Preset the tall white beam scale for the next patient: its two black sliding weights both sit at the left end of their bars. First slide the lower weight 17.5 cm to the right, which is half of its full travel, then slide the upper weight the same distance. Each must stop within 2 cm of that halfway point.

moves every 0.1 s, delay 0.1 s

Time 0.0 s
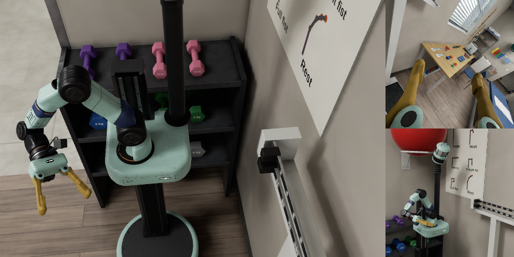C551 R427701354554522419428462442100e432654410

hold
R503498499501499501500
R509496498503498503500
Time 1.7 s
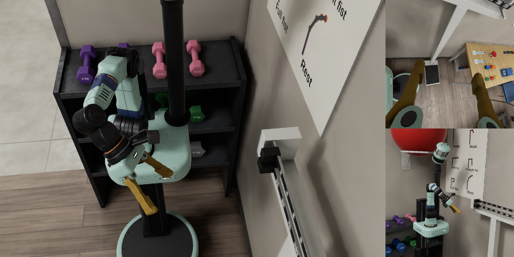C551 R491684353560574470478479405100e459647421

R551485510504491503500
R551486510503492502500
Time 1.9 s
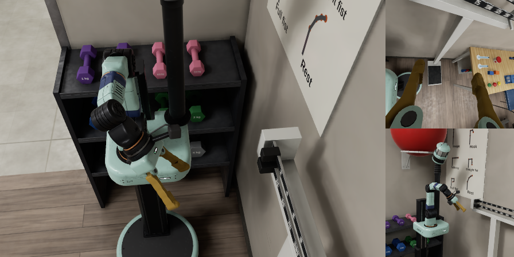C551 R502681356559577476485482403100e459647418

R551487511502493501500
R551489512501494501500
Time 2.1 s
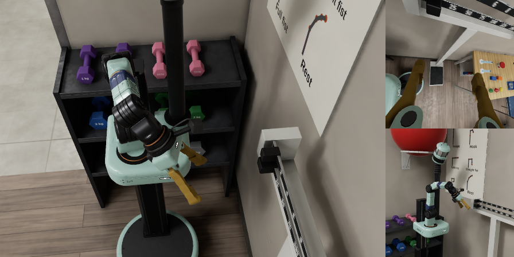C551 R513678358559579481490483402100e459647414

R550492513501495502500
R548494513500496502500
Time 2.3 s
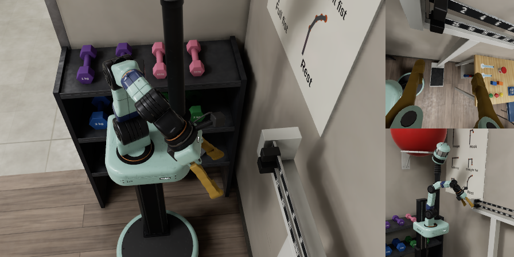C551 R523676361557580483494483402100e463647410

R540496511500497501500
R529498508500498500500
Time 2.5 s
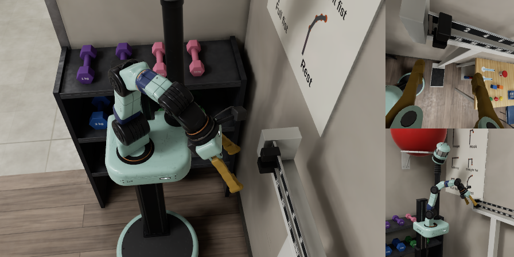C551 R532675363556581484496483402100e467648407

R516499504
R506499501500499499500
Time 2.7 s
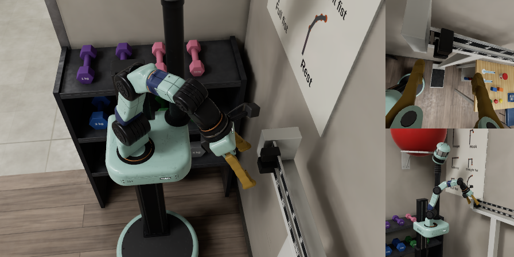C551 R536675364556582484497483402100e469649406

hold
hold
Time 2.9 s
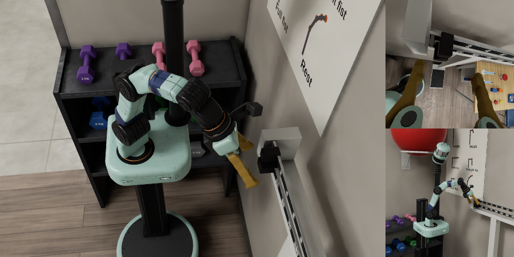C551 R536675364556581485498483401100e470649405

R500501500
R504506500
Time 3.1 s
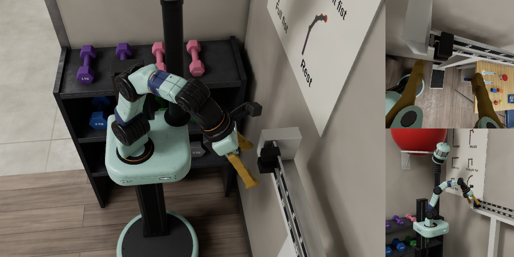C551 R536675364556581485498483401100e470649405

R508512499
R511516498
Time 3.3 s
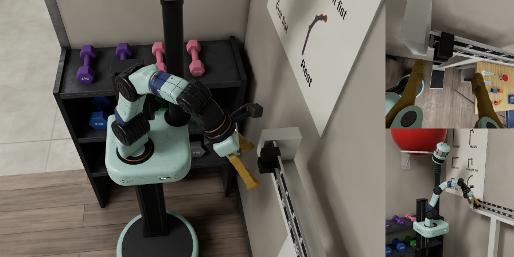C551 R538678364556581485498483401100e470649405

R511515496
R509511492
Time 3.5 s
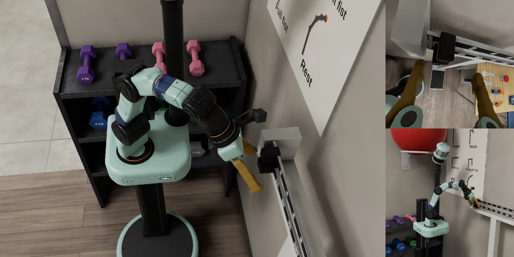C551 R541681363556581485498483401100e471649405

R506507489499500499500
R503502484498501499500
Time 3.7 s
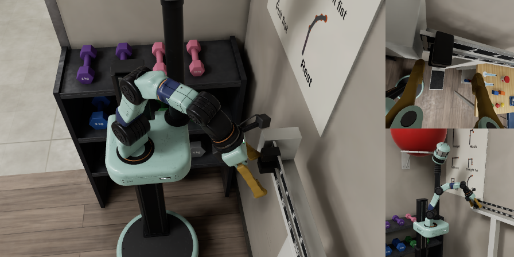C551 R542683361557581484498483402100e473650403

R501499479496502499500
R501498472494504498500
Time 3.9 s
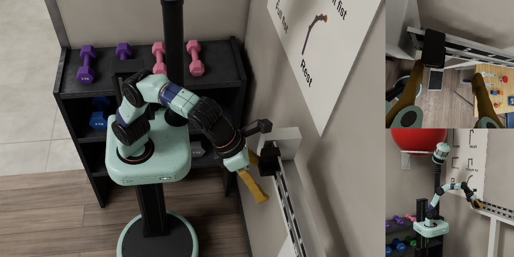C551 R543683357557580482496480402100e474651401

R502498465493506497500
R502497461492506496500
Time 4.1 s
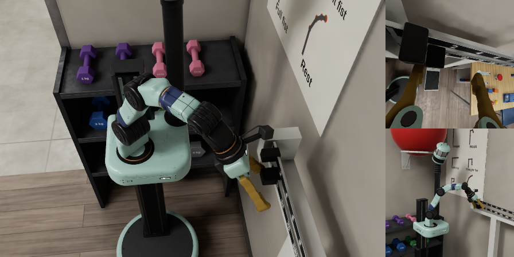C551 R543682350558578476492476403100e475652399

R502497461491506496500
R502498461491507497500
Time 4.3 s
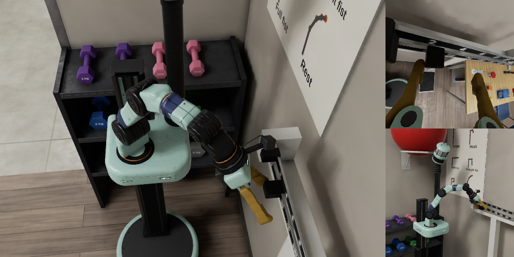C551 R543682341559575469488470405100e476653396

R502497461491507497500
R502497461491507496500
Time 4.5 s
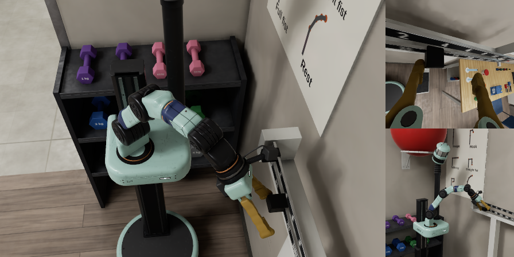C551 R544682333558572462482465408100e478655393

R502498462492507496500
R502498469493506497500
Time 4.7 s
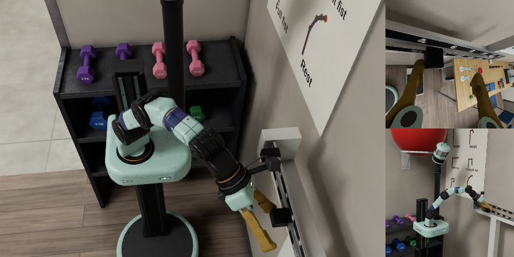C551 R544681325558568455477461411100e480658389

R501498477494504498500
R500498488
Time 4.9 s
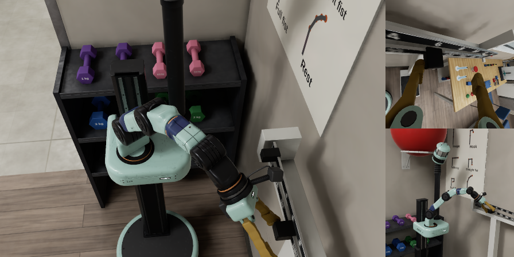C551 R545681320558565451474457413100e481660387

hold
hold
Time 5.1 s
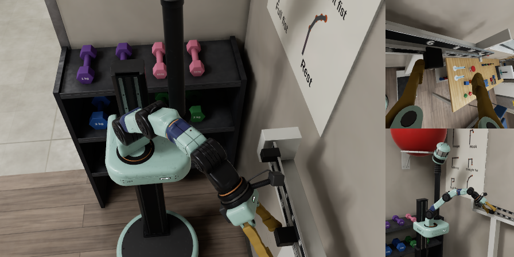C551 R545681319558564450473457414100e481660387

R500500500
R500500500
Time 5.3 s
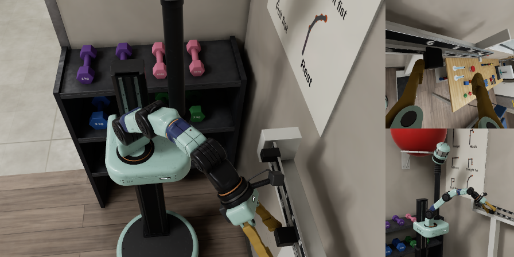C551 R544681319558564450473456414100e481660387

R495497502501500498500
R490493507502500497500
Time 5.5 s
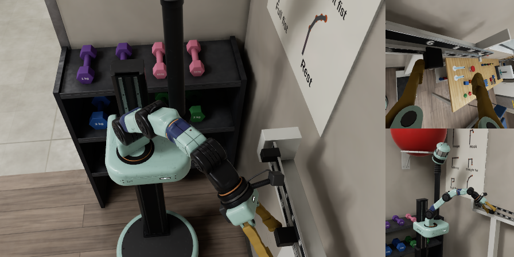C551 R544680319558564450473457414100e480659387

R483486517504498497500
R479479528506495497500
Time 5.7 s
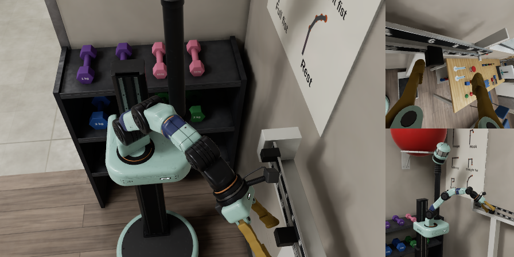C551 R541678322560564452473460412100e477656390

R482475538508493499500
R488475545509492502500
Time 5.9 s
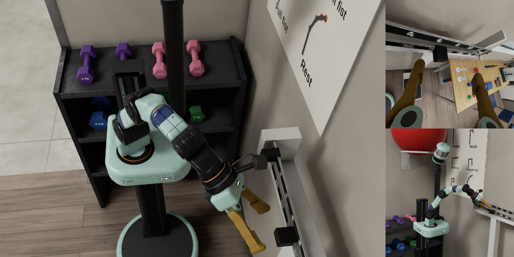C551 R537672330564565458477465409100e473653394

R495478549509492505500
R499482551509492506500
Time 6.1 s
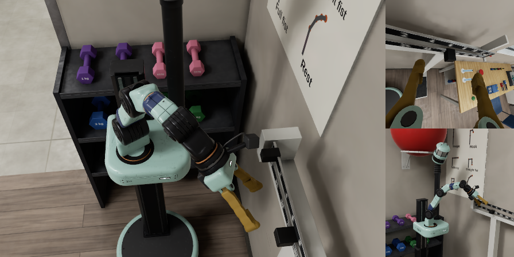C551 R535667341564569466483470406100e472652397

R501488550507494507500
R502492546506495507500
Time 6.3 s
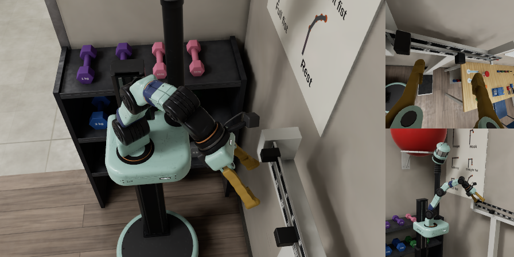C551 R535664351562574472488474404100e473651399

R502497537504496506500
R502500525503498504500
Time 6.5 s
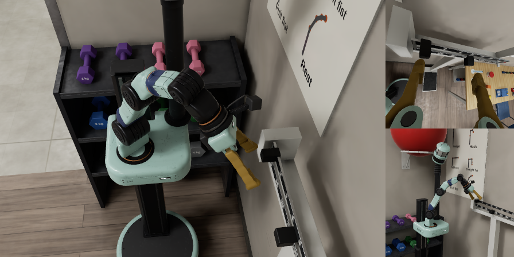C551 R536663359559577476491476403100e473651401

R501501513
hold
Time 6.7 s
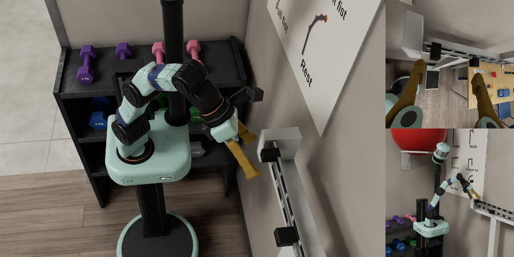C551 R536663363558578477492477403100e473650402

hold
hold
